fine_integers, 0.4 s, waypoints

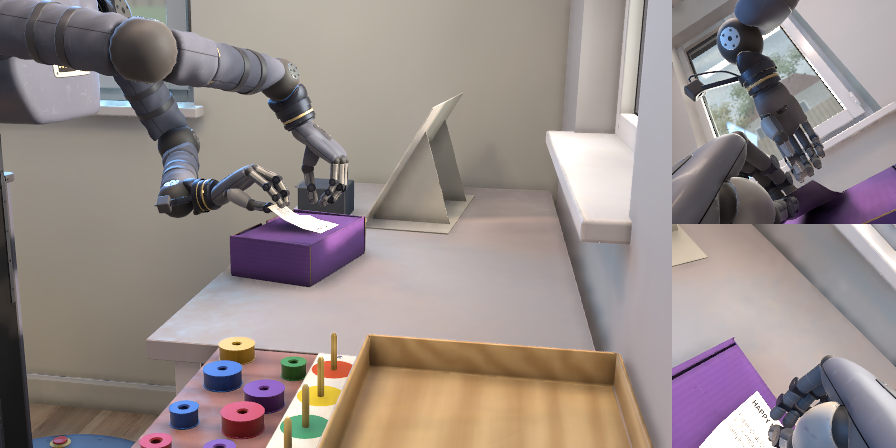R 577 35 130, -17 -3 -98, 98 13 -17, 3, tips 15 38 124, 21 56 126, 4 56 125, -13 56 122, -27 59 109. L 496 48 108, 88 -14 -45, -45 0 -89, 0, tips 15 -42 124, 21 -53 125, 4 -55 125, -12 -49 121, -28 -50 109. Base. Camera 922 -1394 436, -21 95 -24, 98 22 0
57671,3493,12998,-19901,-22745,2015,265,1454,3816,12422,2085,5572,12566,371,5591,12497,-1269,5637,12151,-2703,5855,10941,49650,4830,10775,-15036,16426,-10820,0,1514,-4203,12384,2102,-5269,12509,359,-5472,12516,-1180,-4934,12112,-2761,-5030,10938,0,0,0

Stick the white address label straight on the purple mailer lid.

57747,3965,12904,-19869,-22800,1996,308,1468,3810,12421,2088,5578,12566,372,5598,12495,-1269,5629,12154,-2712,5814,10941,49539,4816,10625,-15174,16620,-10633,0,1628,-5098,12028,2030,-4686,12306,389,-5257,12402,-1177,-4920,12108,-2762,-5096,10934,-3,1,-4
